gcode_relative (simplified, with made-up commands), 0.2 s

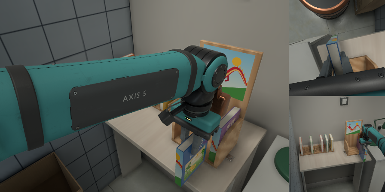R 300 -429 945, -3 4 -100, 83 56 0, 22. Base. Camera -32 -271 1350, 82 -11 -55, -18 -98 -6

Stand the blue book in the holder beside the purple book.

G91 G1 X5.3 Y-7.3 Z-0.1 A0.0 B0.0 C0.0 S0.0
